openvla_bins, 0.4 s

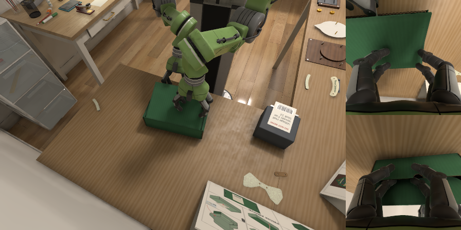R 11 -102 761, -10 81 57, 93 28 -23, 33, tips 18 -25 146, 18 24 147, -18 24 147, -18 -25 147. L 70 -27 651, 5 52 85, 93 29 -23, 59, tips 18 38 147, 18 -37 146, -18 -38 147, -18 38 147. Base. Camera 1463, -6 -52 -85

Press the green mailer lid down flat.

134 102 121 136 130 126 68 128 128 128 128 128 128 128 129 127 128 128 128 128 128 130 128 128 128 124 128 128 128 128 127 128 128 128 128 128 128 128 128 128 128
